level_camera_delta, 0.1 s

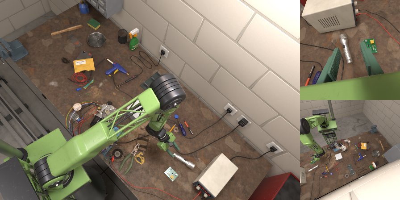R 322 1500 340, 62 60 -50, -63 0 -78, 48. Base. Camera 1675, 9 90 42, 99 -10 0

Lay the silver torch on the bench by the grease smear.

R534543499500486500500 B500500500
